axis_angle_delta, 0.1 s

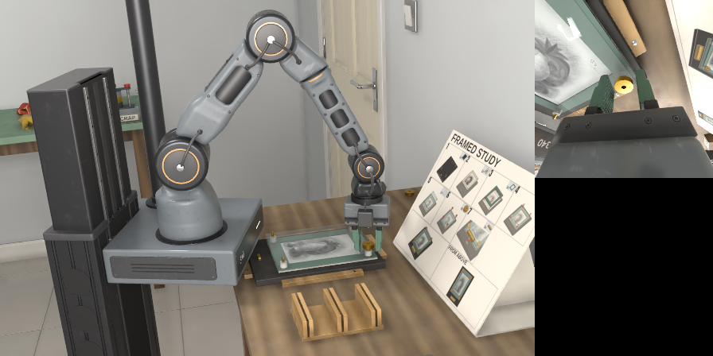R 438 85 52, 0 0 -100, 100 -6 0, 36. Base. Camera 526 -1324 711, -20 92 -33, 98 19 -8

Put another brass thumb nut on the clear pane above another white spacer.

position: 0.1 0.3 1.2; rotation: 0.23 -0.06 0.97 1.0; gripper: 4.6
